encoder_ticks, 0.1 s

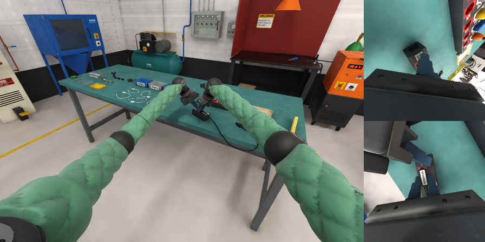R joints 76 -10 -65 37 -112 70 -20, 1028 275 60, 21 38 -90, 88 -48 1, 18. L joints 59 28 -32 60 -111 81 43, 1060 309 55, 31 -50 -81, 42 -69 59, 0. Torso joints 654. Camera 142 37 573, 77 32 -55, 38 -92 0
2913,1939,1311,2472,773,2842,1817,18,2716,2361,1681,2727,789,2968,2541,0,654

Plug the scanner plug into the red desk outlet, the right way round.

2911,1927,1309,2443,775,2838,1805,0,2716,2358,1676,2717,786,2969,2538,0,652
